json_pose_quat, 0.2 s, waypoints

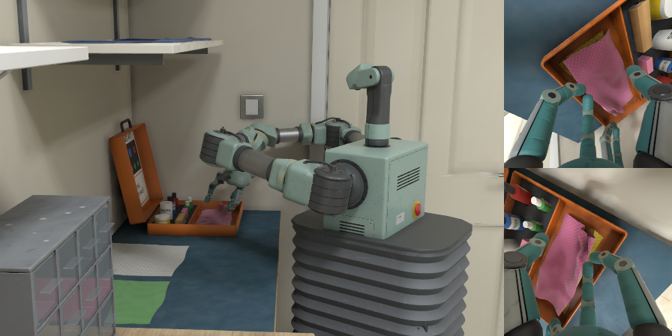R 662 -212 86, 43 3 -90, -78 -49 -39, 47, tips 0 -71 147, 10 6 147, -10 5 147. L 578 -79 88, 34 1 -94, 81 51 30, 47, tips 0 70 147, 10 -6 146, -10 -6 146. Base. Camera -656 1505 643, 57 -79 -21, -81 -58 0
{"right": {"position": [0.662, -0.212, 0.086], "rotation": [0.123, -0.844, 0.488, -0.186], "gripper": 0.047, "thumb": [0.000, -0.071, 0.147], "index": [0.010, 0.006, 0.147], "middle": [-0.010, 0.005, 0.147]}, "left": {"position": [0.578, -0.079, 0.088], "rotation": [0.147, 0.488, 0.856, 0.089], "gripper": 0.047, "thumb": [0.000, 0.070, 0.147], "index": [0.010, -0.006, 0.146], "middle": [-0.010, -0.006, 0.146]}, "base": [0.000, 0.000, 0.000]}

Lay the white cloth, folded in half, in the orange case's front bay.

{"right": {"position": [0.664, -0.210, 0.107], "rotation": [0.090, -0.852, 0.489, -0.168], "gripper": 0.046, "thumb": [0.000, -0.070, 0.147]}, "left": {"position": [0.581, -0.077, 0.107], "rotation": [0.138, 0.487, 0.859, 0.078]}}
